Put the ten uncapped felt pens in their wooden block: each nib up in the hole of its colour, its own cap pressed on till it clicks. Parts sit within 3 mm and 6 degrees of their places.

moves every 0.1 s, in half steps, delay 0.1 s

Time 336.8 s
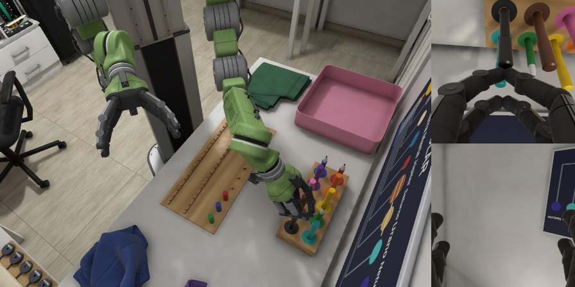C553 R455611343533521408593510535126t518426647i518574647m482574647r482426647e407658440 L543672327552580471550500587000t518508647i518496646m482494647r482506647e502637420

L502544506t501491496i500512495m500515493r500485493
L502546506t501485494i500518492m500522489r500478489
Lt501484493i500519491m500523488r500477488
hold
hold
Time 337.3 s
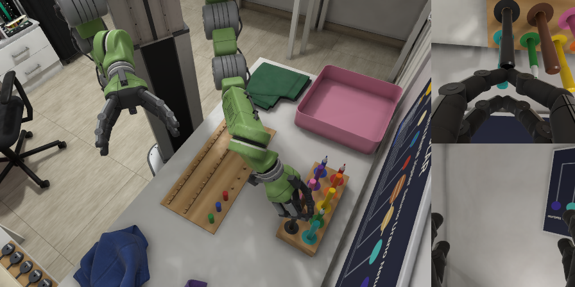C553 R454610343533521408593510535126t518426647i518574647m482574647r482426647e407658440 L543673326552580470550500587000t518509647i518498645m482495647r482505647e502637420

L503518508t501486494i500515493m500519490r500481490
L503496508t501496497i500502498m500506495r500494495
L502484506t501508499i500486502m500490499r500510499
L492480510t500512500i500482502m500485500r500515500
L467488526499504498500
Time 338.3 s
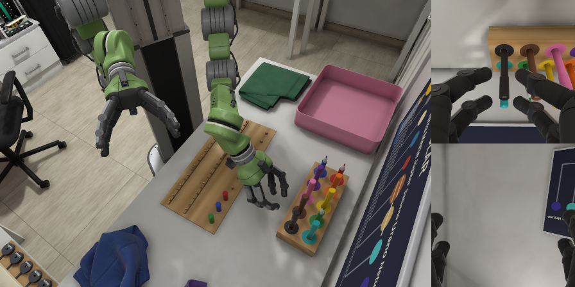C553 R455611343533521408593510535126t518426647i518574647m482574647r482426647e407658440 L521678341547581464562499578025t518520647i518480647m482480647r482520647e493653437

L401556567500522500500
L402558566501522502500
L406558562501520502500
L418554554501518502500
L444544538500512500500
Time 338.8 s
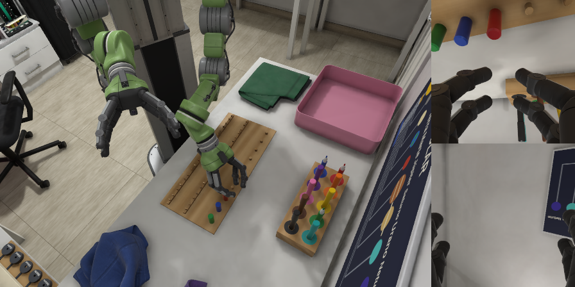C553 R455611343533521408593510535126t518426647i518574647m482574647r482426647e407658440 L496693357539581456576500565025t518520647i518480647m482480647r482520647e487664458

L466530521
L485516510
hold
hold
hold
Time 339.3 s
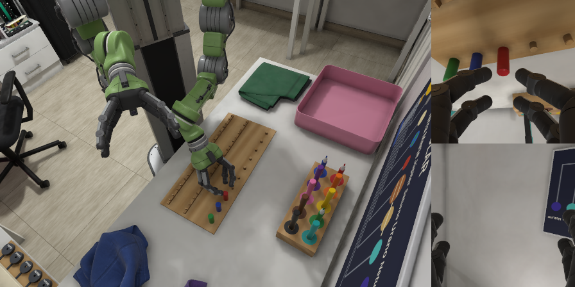C553 R455611342533521408593510535126t518426647i518574647m482574647r482426647e407658440 L492697360538581455577500564025t518520647i518480647m482480647r482520647e487665461

L506506494498502501500
L511514488
L516522485501500502500
L515524483
L512518485
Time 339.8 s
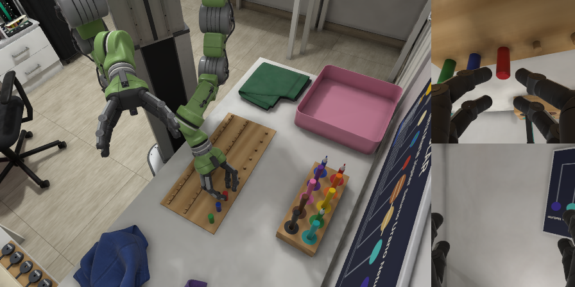C553 R455611342533521408593510535126t518426647i518574647m482574647r482426647e407658440 L495701357537581455577500563025t518520647i518480647m482480647r482520647e487665459

L507510493t500497500i500503500m500504500r500497500
L503504498t500495500i500505500m500506500r500495500
Li500505500r500495500
Lt500495500i500505500m500506500r500494500
Lt500499500i500503499m500503499r500497499
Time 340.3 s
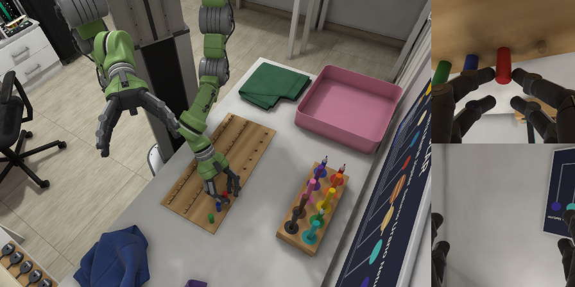C553 R455611343533521408593510535126t518426647i518574647m482574647r482426647e407658440 L496703355537581455577500563016t518516647i518484647m482485647r482516647e488665458

Lt500494497i500510496m500510496r500491496
Lt500490495i500516493m500514493r500486493
L501496502t500488495i500517493m500515493r500485494
L501484502t500488495i500517493m500511495
L504466502i500517493r500491496
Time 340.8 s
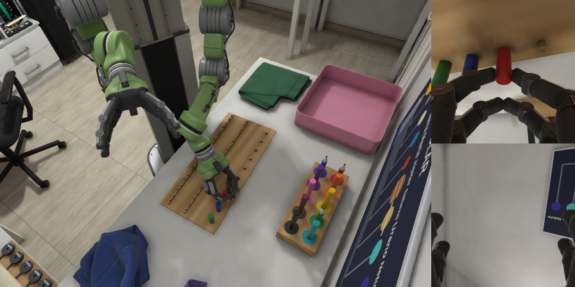C553 R455611342533521408593510535126t518426647i518574647m482574647r482426647e407658440 L496702355537581455577500563012t518514646i518486646m482495643r482506643e488665458

L514438503r500491496
L532416506500498500500
L559408508500494500500t500487495i500518492m500511495r500490495
L584412509500492500500
L602422511500492500500
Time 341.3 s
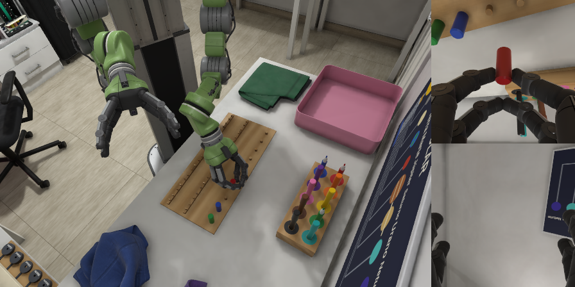C553 R455611342533521408593510535126t518426647i518574647m482574647r482426647e407658440 L505684356538581455576501565012t518514646i518486646m482495643r482506643e489663456

L609432512500492500500
L615440513501492497500
L617446513501492497500
L620454514500492500500t500492497i500513495m500505498r500495498
L622460513500492500500t500495498i500508498m500501500r500500501
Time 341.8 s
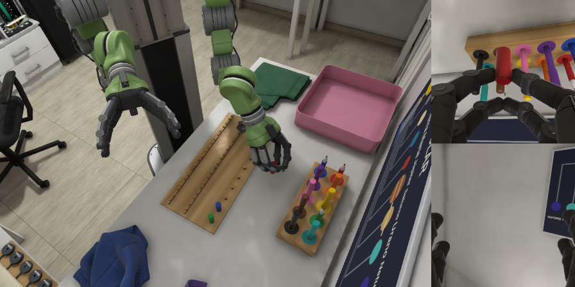C553 R455611342533521408593510535126t518426647i518574647m482574647r482426647e407658440 L538667360541581458571501570012t518514646i518486646m482495643r482506643e501657450

L622466513499492498500
L625474514501494497500t500494498i500509497m500502499r500498499
L626484515501494497500t500492497i500512495m500504498r500495497
L623494515500492500500t500491497i500514495m500506497r500493497
L607510513500492500500t500490496i500515493m500508496r500492496
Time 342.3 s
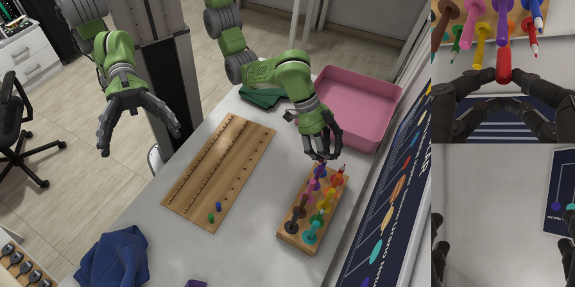C553 R455611343533521408593510535126t518426647i518574647m482574647r482426647e407658440 L568661362543581461567500574012t518514646i518486646m482494644r482507644e512653446

L587524511t500488495i500517492m500510495r500491495
L552532507499498498500t500487494i500519491m500511494r500489494
L522530505i500518492
L504518502t500489495i500515494m500508496r500492497
Lt500493497i500509497m500502499r500498499
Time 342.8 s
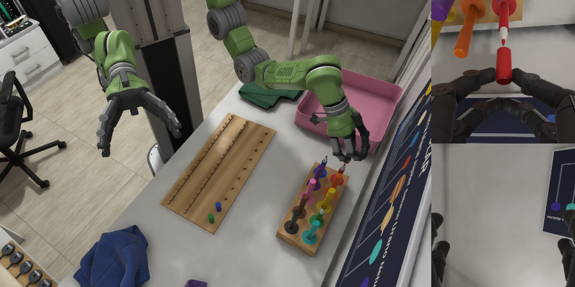C553 R455611343533521408593510535126t518426647i518574647m482574647r482426647e407658440 L585668364544581462565500576011t518514646i518487646m482495643r482506643e520652446

Lt500495498i500507498m500501500r500500501
Lm500501500
Li500508497r500499500
hold
L497502502
L497506502497498502500
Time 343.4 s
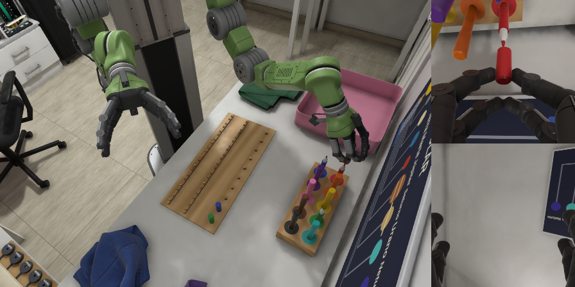C553 R455611343533521408593510535126t518426647i518574647m482574647r482426647e407658440 L585668364545581462565500576013t518514646i518486646m482494644r482508644e520652446

L497516502
L497526502
L498530501t500497499i500504499m500501500r500499500
L498526501t500499500i500501500m500501500r500499500
L499520503t500501500i500499500m500499500r500501500
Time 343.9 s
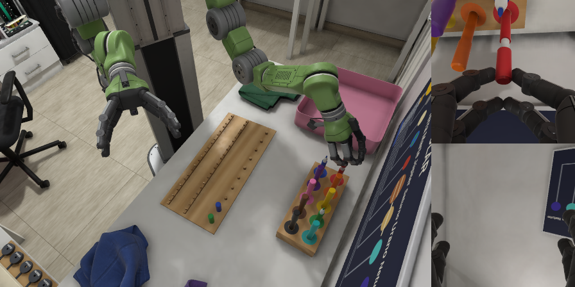C553 R455611343533521408593510535126t518426647i518574647m482574647r482426647e407658440 L584674364544581461564502577013t518515646i518485647m482493644r482508645e519655448

L499514503t500502500i500498500m500498500r500502500
Lt500503500i500498500m500497500r500503500
Lt500503500i500497500m500497500r500504500
L498488501t500503500i500497500m500493501r500507501
L498474501m500491501r500508501
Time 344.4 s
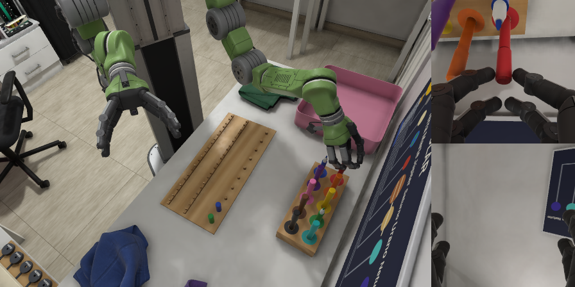C553 R455611343533521408593510535126t518426647i518574647m482574647r482426647e407658440 L585676364544581461564502577020t518518646i518482647m482491644r482511645e518655448

L498468501t500495500i500506500m500500502r500499502
L499474503t500495500i500506499m500501501r500498501
L499484503i500506500m500502501r500497501
Lt500495500i500506500m500504500r500495500
L498498501t500495500
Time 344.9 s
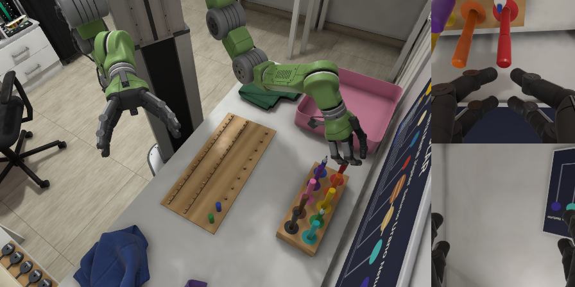C553 R455611343533521408593510535126t518426647i518574647m482574647r482426647e407658440 L585671364544581461564502577012t518514646i518487647m482487646r482513647e519653447

L498500501i500505500m500504500r500495500
L498502501t500495500i500506500m500504500r500495500
Lt500495500i500506500m500504500r500495500
L498502501t500495500m500504500r500496500
L498504501t500498499i500504498m500502499r500497499
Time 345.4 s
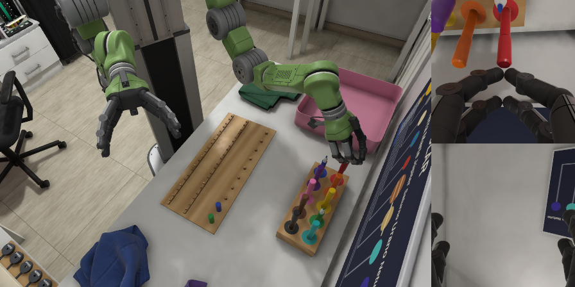C553 R455611343533521408593510535126t518426647i518574647m482574647r482426647e407658440 L585671364544581461564502577000t518507647i518494647m482492647r482507647e519654447

L498510501t500496498i500508497m500506498r500493497
L499518503t500496498m500506498
L498526504t500493497i500511495m500509496r500490496
L498536504t501488495i500517491m500516492r500484492
L498540501t501485493i500522488m500521489r500479489
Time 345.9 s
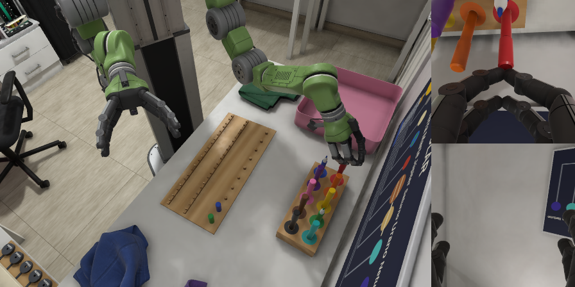C553 R455611343533521408593510535126t518426647i518574647m482574647r482426647e407658440 L584673364545580460564502577000t517507646i518494647m482493646r482505647e519655448

L499540503
L499538503
hold
hold
L500514504t501489495i500519490m500517491r500483491
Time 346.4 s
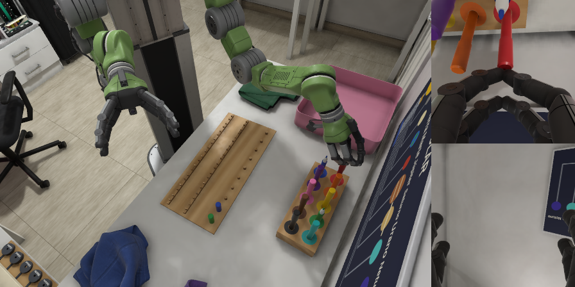C553 R454611343533521408593510535126t518426647i518574647m482574647r482426647e407658440 L584673364545580460564502577000t517506646i518494647m482494646r482505646e519655448

L499490503t501499498i500506495m500504496r500496496
L498478501t501511500i500491499m500490500r500511499
L491468501t501515500i500485500m500486500r500516500
L465470501499502498500t500513501
L437478497499504498500m500491501
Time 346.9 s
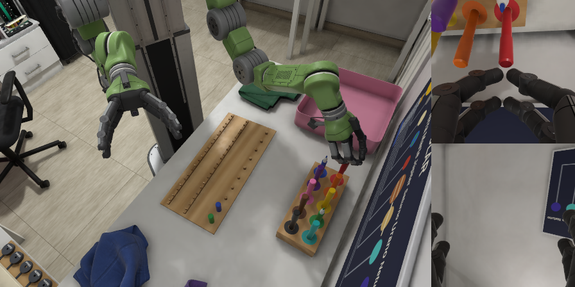C553 R456611342533521408593510535126t518426647i518574647m482574647r482426647e407658440 L583669364544581461564502577015t518517646i518486646m482485646r482515646e518653447

L406494490500506500500m500496501
L387510489500508500500
L378524487502508499500
L378530487502508499500
L377532485501508502500
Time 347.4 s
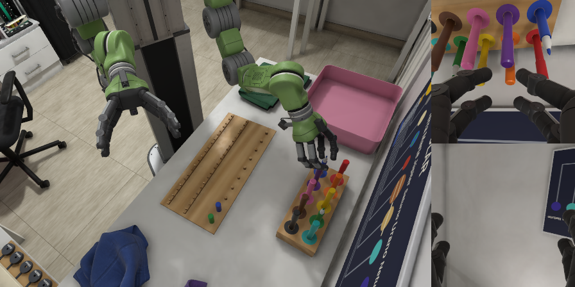C553 R455611343533521408593510535126t518426647i518574647m482574647r482426647e407658440 L559670361543580459568501573025t518521646i518480646m482479647r482521646e508657450

L378534487501508502500
L380538486500508500500
L382538485500510500500
L383542487500510500500
L383542487500510500500
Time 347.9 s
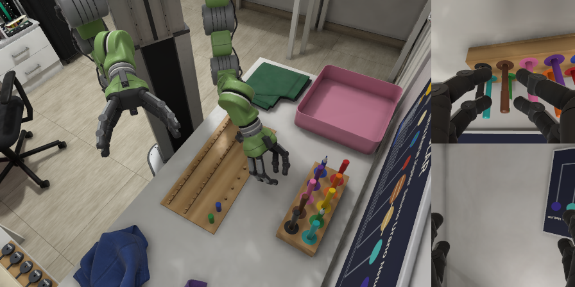C553 R455611343533521408593510535126t518426647i518574647m482574647r482426647e407658440 L524681357539581456574500567025t518521646i518480646m482479647r482521646e494662455

L383544487500508500500
L384544485500508500500
L392544486500508500500
L406540486499508503500
L434532489
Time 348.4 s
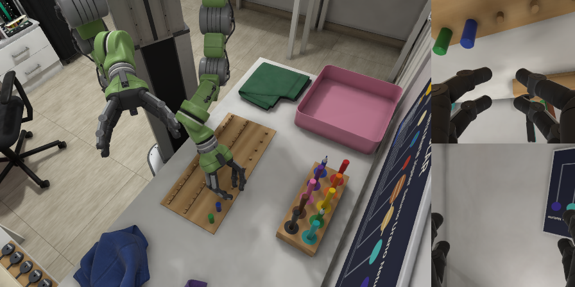C553 R455611342533521408593510535126t518426647i518574647m482574647r482426647e407658440 L494693352537581454579499562025t518521646i518480646m482479647r482521646e486663454

L462522493
L483510496
hold
L501500502500502500500
hold
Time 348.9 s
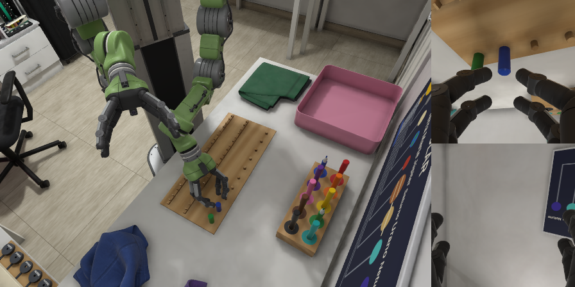C553 R455611342533521408593510535126t518426647i518574647m482574647r482426647e407658440 L486697351536581453579500561025t518521646i518480646m482479647r482521646e484662453

hold
L505506497
L511514491
L515520486
L515522483
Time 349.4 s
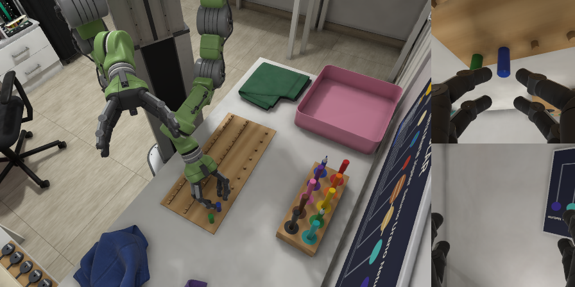C553 R455611342533521408593510535126t518426647i518574647m482574647r482426647e407658440 L488699349536581453580500560025t518521646i518480646m482479647r482521646e484662452

L513518487
L509510492t500498500i500502500m500503500r500498500
L505504497t500496500i500505500m500505500r500496500
L503502501t500496500m500505500r500496500
Lt500496500i500505500m500505500r500496500
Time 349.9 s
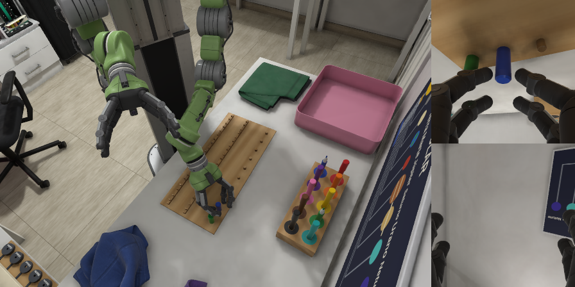C553 R455611342533521408593510535126t518426647i518574647m482574647r482426647e407658440 L490703346535581453580500560020t518518646i518482646m482482647r482519646e485662450

Lt500496500i500505500m500505500r500496500
Lt500496500r500496500
Lt500498499i500503499m500503499r500498499
L499496503t500494497i500511495m500509495r500491496
L499486503t500489495i500518492m500516492r500485493
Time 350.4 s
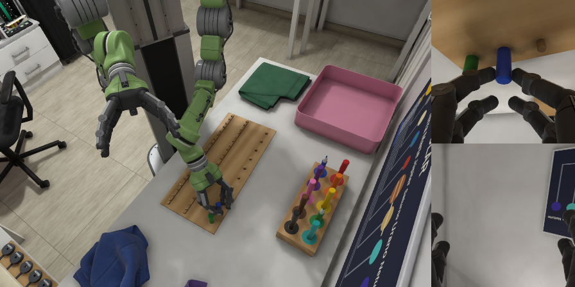C553 R455611342533521408593510535126t518426647i518574647m482574647r482426647e407658440 L490703346535581453580500560014t518516647i518485647m482488646r482514646e485662450

L501472502t500487494i500520491m500516492r500484493
L513458506t500487495m500512495
L530446510500498500500t500486495
L557442519500494500500
L580442525500492500500
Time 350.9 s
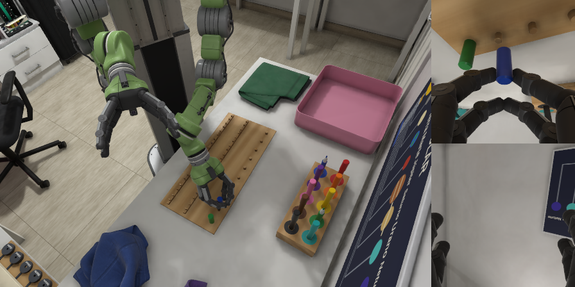C553 R455611342533521408593510535126t518426647i518574647m482574647r482426647e407658440 L493695347535581453580500560011t518514646i518487646m482496643r482507643e486661450

L596446532500492500500
L604452534500490500500
L607458534500490500500
L607460534502490499500
L607462534501490497500
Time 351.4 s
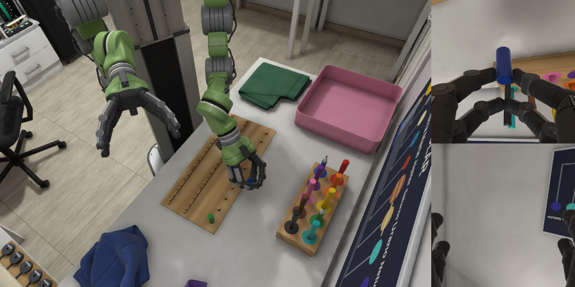C553 R455611342533521408593510535126t518426647i518574647m482574647r482426647e407658440 L521681355539581456575501567011t518514646i518487646m482496643r482507643e495661454

L608466536499488498500
L608468536500488500500
L610468535502490499500
L610470535502490499500
L610472535499490498500
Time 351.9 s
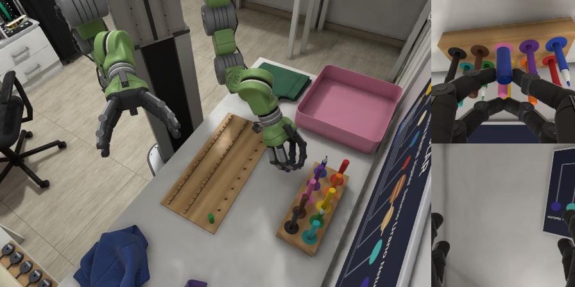C553 R455611343533521408593510535126t518426647i518574647m482574647r482426647e407658440 L550672364543581460568500573011t518514646i518487646m482496643r482507643e505659453

L599478532499492498500
L586484528500494500500
L563490522500496500500
L537494514
L514498508501498497500
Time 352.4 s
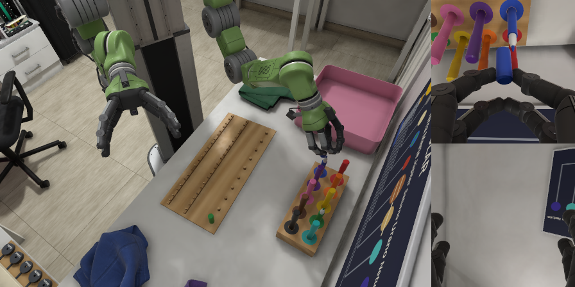C553 R455611343533521408593510535126t518426647i518574647m482574647r482426647e407658440 L572668371545581462564501577011t518514646i518487646m482496643r482507643e513657453

hold
hold
L498498501
L500500500
L499504498506500498500
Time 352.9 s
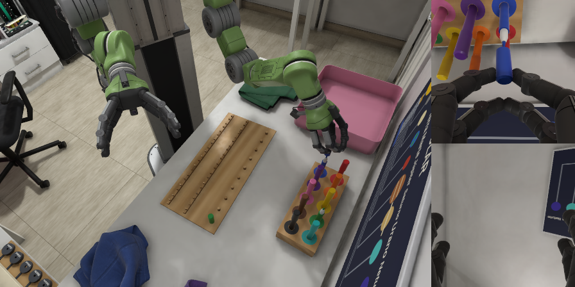C553 R455611343533521408593510535126t518426647i518574647m482574647r482426647e407658440 L573668372546581463563500577011t518514646i518487646m482496643r482507643e513657453

L499510498511500498500
L499520498
L498530501t500490496i500514495m500508497r500492497
L498528501t500497499i500505499m500503499r500497499
L498522501t500501500i500499500m500499500r500501500
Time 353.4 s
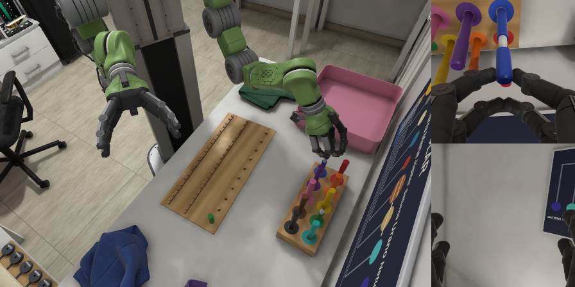C553 R455611342533521408593510535126t518426647i518574647m482574647r482426647e407658440 L574673371546582467563496577012t518514646i518487646m482496643r482507643e512658453

L498518501t500501500m500499500
L499512503t500502500i500499500m500498500r500502500
Lt500502500i500498500m500498500r500502500
L498494501t500504500i500496500m500496500r500504500
L497480502
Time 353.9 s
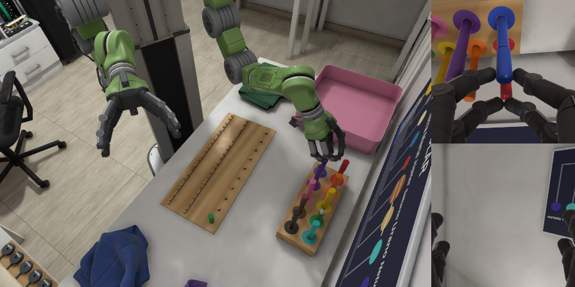C553 R455611343533521408593510535126t518426647i518574647m482574647r482426647e407658440 L574677371546582466563496577017t518517647i518485647m482493644r482510644e512659454

L498468504t501496500i500503500m500497503r500503503
L499470503
L499478503
Lt500495500i500505500m500503501r500497501
Lt500495500i500505500m500504500r500495500
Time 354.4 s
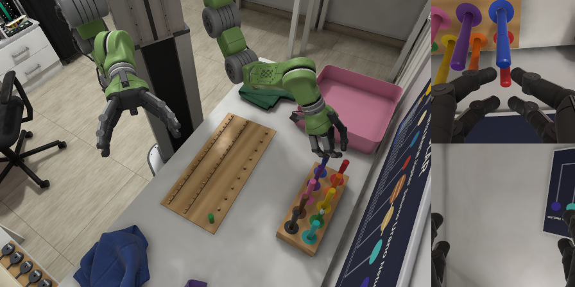C553 R455611343533521408593510535126t518426647i518574647m482574647r482426647e407658440 L573671371546582466563496577012t519514647i518486647m482489646r482514647e512657452

Lt500495500i500505500m500505500r500495500
Lt500495500i500505500m500505500r500494500
L499502503t500495500i500505500r500495500
Lt500497500i500503500m500501500r500497500
L498504501t500496498i500507497m500508497r500493497
